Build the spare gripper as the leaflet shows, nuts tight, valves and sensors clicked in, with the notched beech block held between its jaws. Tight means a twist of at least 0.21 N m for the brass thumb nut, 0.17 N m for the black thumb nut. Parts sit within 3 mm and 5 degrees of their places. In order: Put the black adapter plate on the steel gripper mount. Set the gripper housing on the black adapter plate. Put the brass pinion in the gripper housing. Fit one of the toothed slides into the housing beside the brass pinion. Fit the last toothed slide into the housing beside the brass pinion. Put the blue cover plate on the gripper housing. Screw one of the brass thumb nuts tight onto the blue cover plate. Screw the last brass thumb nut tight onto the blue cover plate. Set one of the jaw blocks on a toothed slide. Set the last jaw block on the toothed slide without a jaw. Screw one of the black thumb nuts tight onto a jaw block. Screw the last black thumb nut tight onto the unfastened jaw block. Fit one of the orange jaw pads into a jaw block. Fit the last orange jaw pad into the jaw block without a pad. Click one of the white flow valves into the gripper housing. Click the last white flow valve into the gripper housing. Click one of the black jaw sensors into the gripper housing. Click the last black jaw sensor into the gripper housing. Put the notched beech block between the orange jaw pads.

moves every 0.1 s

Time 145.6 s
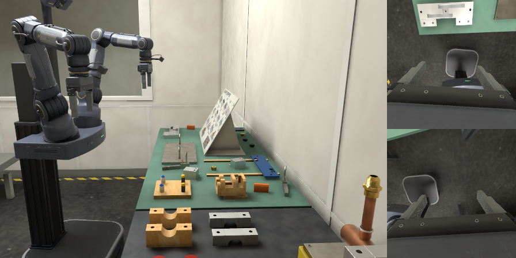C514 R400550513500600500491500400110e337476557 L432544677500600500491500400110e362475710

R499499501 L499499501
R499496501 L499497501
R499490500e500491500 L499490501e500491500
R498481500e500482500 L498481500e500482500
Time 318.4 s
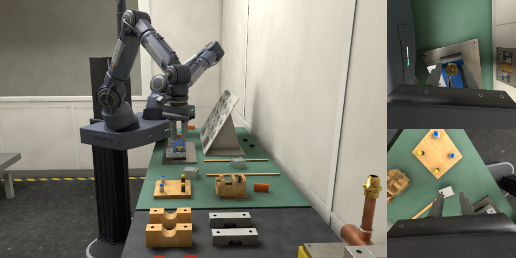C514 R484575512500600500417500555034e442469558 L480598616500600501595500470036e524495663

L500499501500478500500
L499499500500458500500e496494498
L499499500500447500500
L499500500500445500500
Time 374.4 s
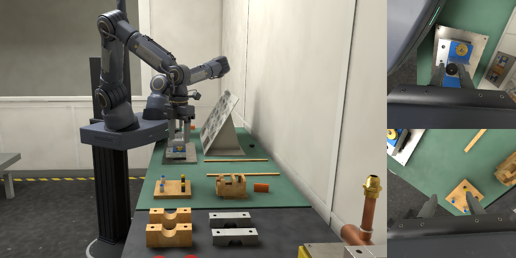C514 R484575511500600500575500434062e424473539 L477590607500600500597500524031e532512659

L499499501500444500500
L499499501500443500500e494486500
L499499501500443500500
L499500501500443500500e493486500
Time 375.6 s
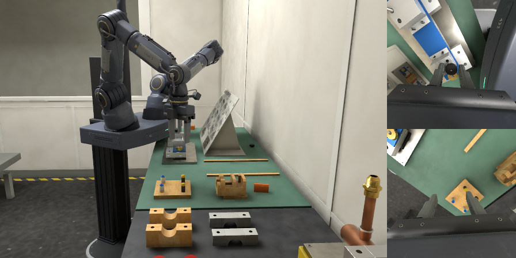C514 R484575511500600500575500434062e424473539 L477590607500600500411500546031e521493658

L500500501500444500500e488485499
L499499502500444500500
L499499501500443500500
L499499501500443500500e487486498
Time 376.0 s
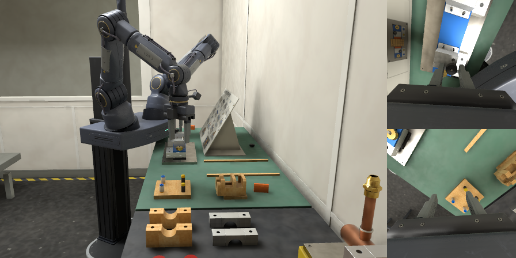C514 R484575511500600500575500434062e424473539 L477590607500600500402500479031e515486657

L499500501500443500500
L500500501500444500500
L499499501500444500500e486487497
L499499501500442500500
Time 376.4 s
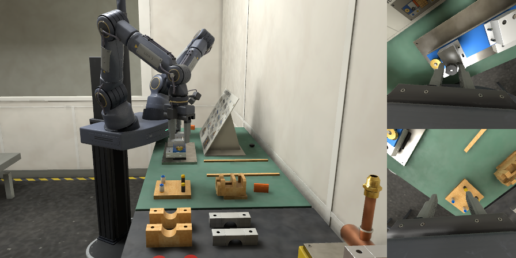C514 R484575511500600500575500434062e424473539 L477590607500600500456500410031e510480656

L500500501500446500500
L500500500500465500500
hold
L499499501499498500500
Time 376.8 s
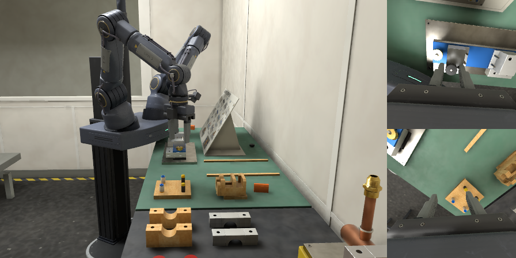C514 R484575511500600500575500434062e424473539 L477590607500600501506501400031e505477655

L499499501499500500469
hold
hold
hold
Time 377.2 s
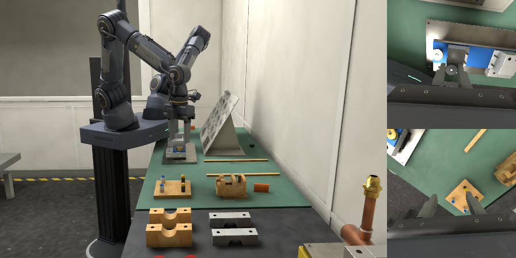C514 R484575511500600500575500434062e424473539 L476590607500600500506500400024e505477655

hold
hold
L500500501500522500500e510508502
L500500501500545500500
L500500501500557500500
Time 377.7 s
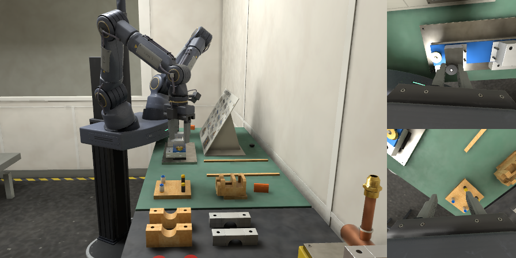C514 R484575511500600500575500434062e424473539 L477590607500600500477500403024e508479656

L499500501500558500500e517515503
L499500501500557500500
L499500501500557500500e517517503
L500500501500557500500
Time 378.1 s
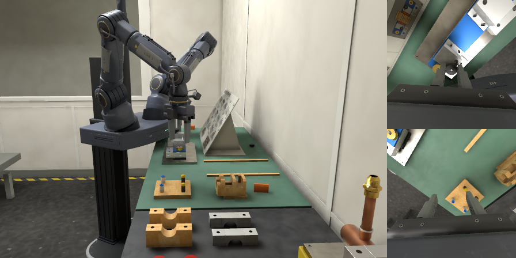C514 R484575511500600500575500434062e424473539 L477590607500600500414500449024e514485657

L499500501500558500500
L499500501500556500500e515517502
L499500501500556500500
L499500501500557500500
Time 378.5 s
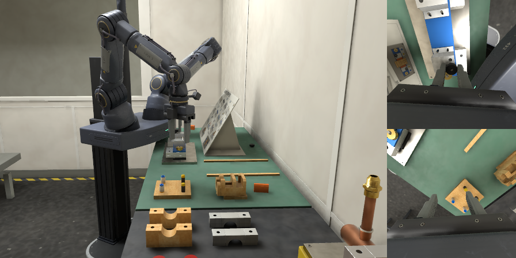C514 R484575511500600500575500434062e424473539 L477590607500600500404500528024e520491658

L499500501499556500500e513518502
L499500501499557500500
L499500501500557501500
L499500501500558500500e511518501
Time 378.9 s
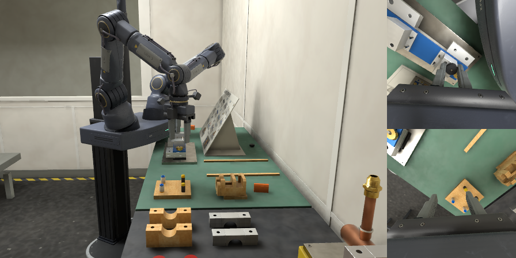C514 R484574511500600500575500434062e424473539 L477590607500600500444500583024e525498658

L499500501500557500500
L499500501500557500500e511518501
L499500501500556500500
L499500501499557500500e509517501
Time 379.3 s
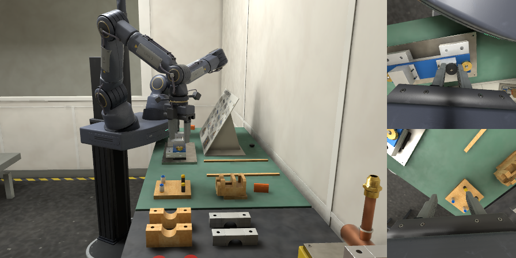C514 R484574511500600500575500434062e424473539 L477590607500600501531499595024e528505658

L499500501499557501500
L499500501500557501500e508517502
L499500501500557500500
L499500501499556500500e506517501
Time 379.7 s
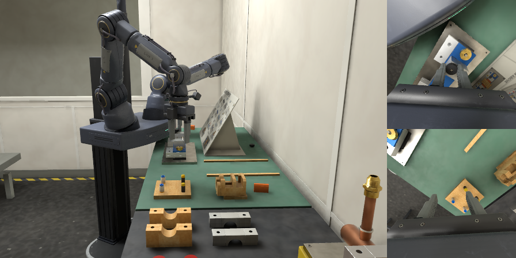C514 R484575511500600500575500434062e424473539 L477590607500600501590500543024e531511658

L499500501499557500500
L499500502500558501500e506517501
L499500502500553500500
L499500502500534500500
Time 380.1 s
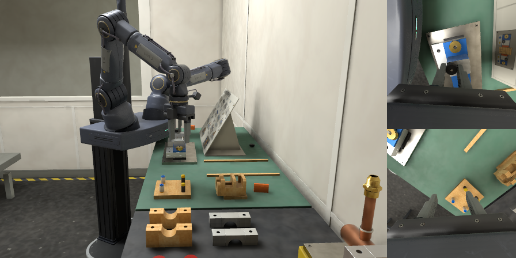C514 R484575511500600500575500434062e424473539 L477590607500600500594500466024e533517658

L499500502500514500500
hold
hold
L499500501500499501514
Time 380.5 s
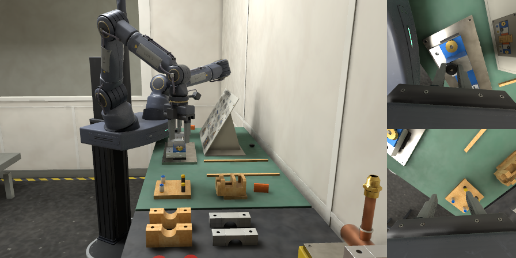C514 R484575511500600500575500434062e424473539 L477590607500600500589500454024e533517658

L499500501500499501507
hold
hold
hold
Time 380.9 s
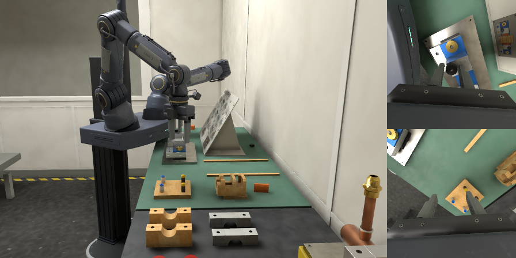C514 R484575511500600500575500434062e424473539 L476590607500600500589500455031e533517658

L500499501
L500499501500496500500
L500499501500477499500e500498500
L499500501500457500500
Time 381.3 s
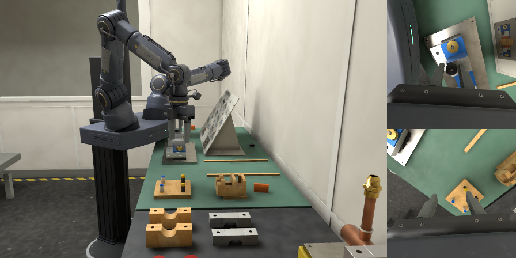C514 R484575511500600500575500434062e424473539 L477590607500600500591500459031e533517658

L499500501500445500500
L500499501500444500500e494486500
L500499501501444500500
L499499501500443500500e495487500
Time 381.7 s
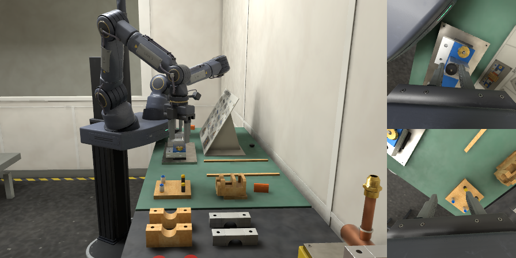C514 R484575511500600500575500434062e424473539 L477590607500600500591500542031e531511659

L499499501500443500500
L499500501500444500500
L500500501500444500500e493486500
L499499501500443500500
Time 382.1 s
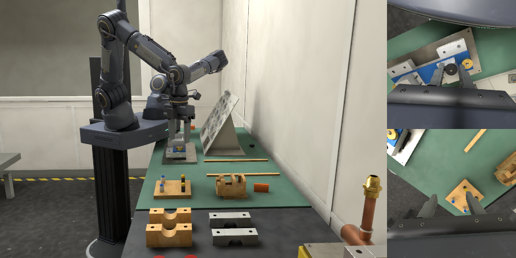C514 R484575511500600500575500434062e424473539 L477590607500600500532500595031e529505659

L499499501500443500500e493486500
L499499501500443500500
L500500501500444500500
L500500501500443500500e490485499
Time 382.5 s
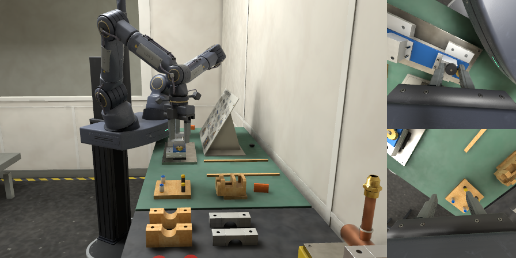C514 R484575511500600500575500434062e424473539 L477590607500600500455500589031e525498658

L499499500500442500500
L499499500500443501500
L500499501500444500500e490486499
L500500502501444500500
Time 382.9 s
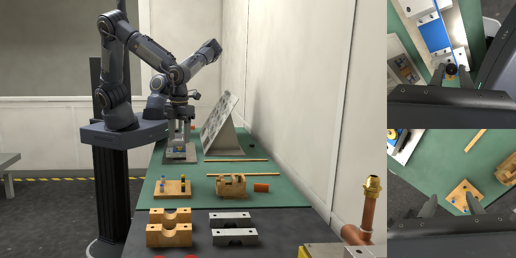C514 R484575511500600500575500434062e424473539 L477590607500600500404500528031e520492658

L499500501500444500500
L499499500500443500500e487485499
L499499501500442500500
L500499501500443500500
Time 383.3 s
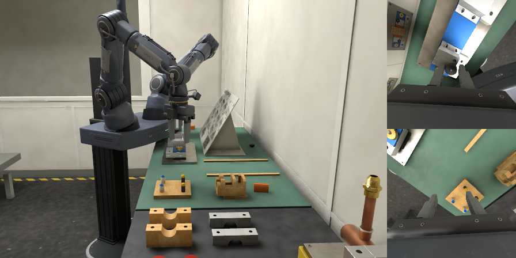C514 R484575511500600500575500434062e424473539 L476590607500600500408500460031e515486657

L500500501500443500500e487485498
L499500501500443500500
L499500501500443500500
L499499501500447500500e486489498
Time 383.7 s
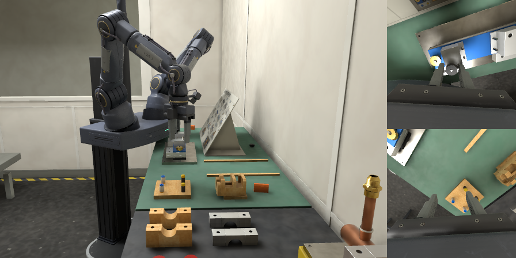C514 R485574511500600500575500434062e424473539 L477590607500600501466501406031e508479655

L500499501500466500500
hold
L500499501499498500500
L499499501499500500469
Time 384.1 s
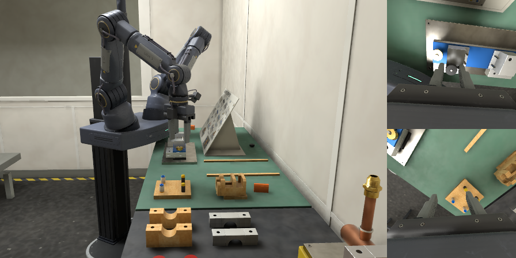C514 R484575511500600500575500434062e424473539 L477590607500600500506500400031e506478655

hold
L499500501
hold
hold
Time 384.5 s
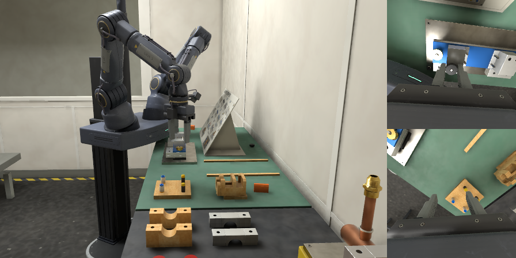C514 R484575511500600500575500434062e424473539 L477590607500600500506500400024e506477656

hold
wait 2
L500500501500523500500
L500500501500545500500
L499500501500556500500e518515502
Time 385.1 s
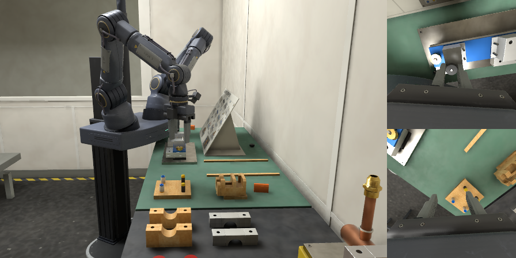C514 R484575511500600500575500434062e424473539 L477590607500600500467500406024e508479656

L499500501500557500500
L499500501500556500500e518517502
L499500501500557500500
L499500501500557500500
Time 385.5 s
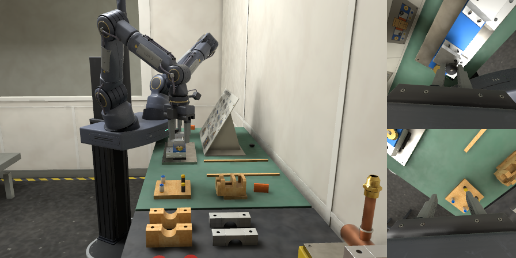C514 R484575511500600500575500434062e424473539 L477590607500600500409500458024e515485657

L499500501500557500500e515517502
L499500501500557500500
L499500501499557500500
L499500501499557500500e514518503
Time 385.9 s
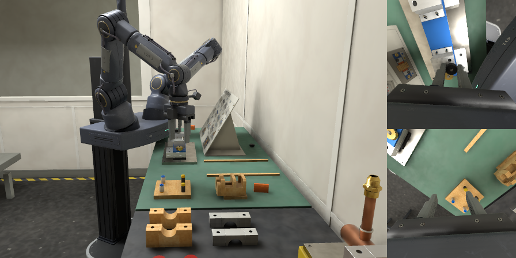C514 R484575511500600500575500434062e424473539 L477590607500600500407500537024e520491658

L499500501500558500500
L499500501500557500500
L499500501500556500500e511517502
L499500501500556500500
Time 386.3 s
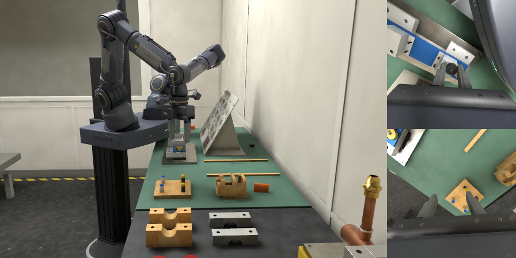C514 R484575511500600500575500434062e424473539 L477590607500600500462500592024e525499658

L499500501500556501500
L499500501500557501500e510518501
L499500501499556500500
L499500501499557500500e509518501
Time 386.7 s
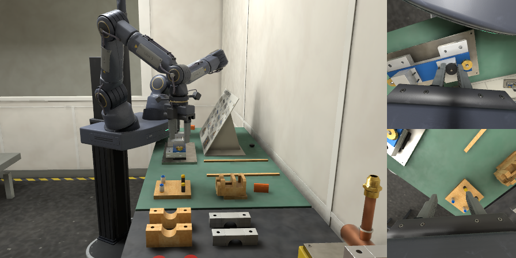C514 R484574511500600500575500434062e424473539 L477590607500600500540500591024e529505658

L499500501500557500500
L499500501500557500500e508517501
L499500501500556501500
L499500501499556501500
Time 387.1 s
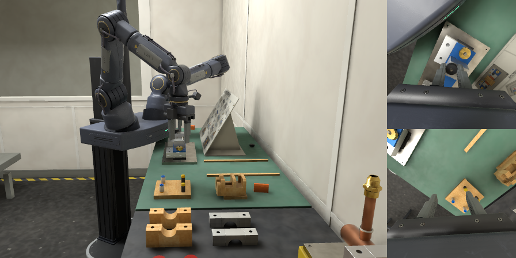C514 R484575511500600500575500434062e424473539 L477590607500600501594500535024e531512658

L499500501499557501500e506516501
L499500501499558500500
L499500501500553500500e505516499
L499500501500534500500
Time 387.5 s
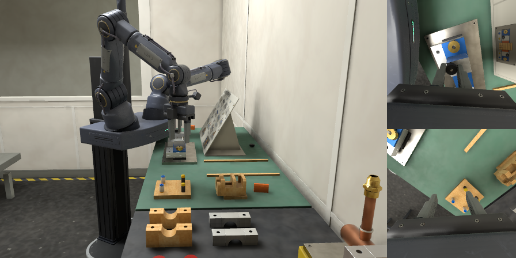C514 R484575511500600500575500434062e424473539 L477590607500600500594500467024e533517658

hold
hold
hold
L499500501500500500514
L499500501500500500507
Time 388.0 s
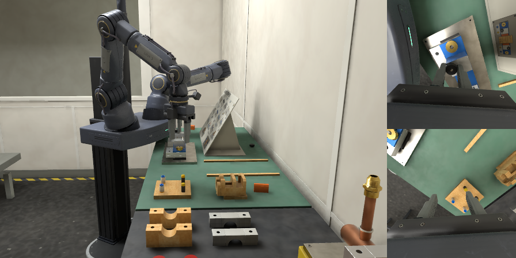C514 R484575511500600500575500434062e424473539 L477590607500600500589500455024e533518658

hold
hold
L500499501500488501500
L500499501500467501500
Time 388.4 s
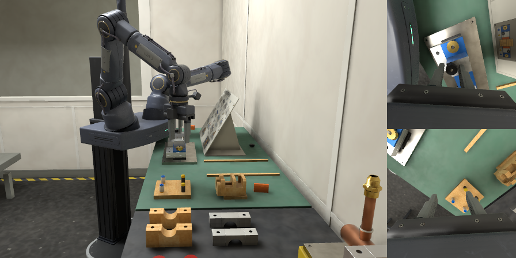C514 R484575511500600500575500434062e424473539 L477590607500600500594501465031e533518658

L500500501500451500500e496488501
L499500501500445499500
L499500501500445500500e496489500
L499499501500445500500
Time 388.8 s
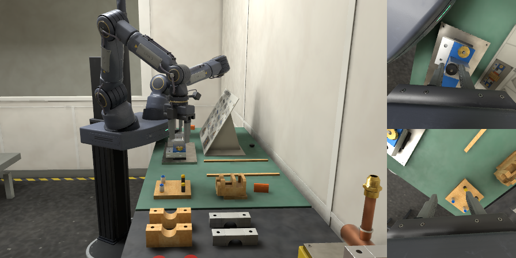C514 R484574511500600500575500434062e424473539 L476590607500600500592500540031e532512658

L499499501500444500500e495488500
L499499501500444500500
L500499501500444500500e494487501
L500499501500445500500
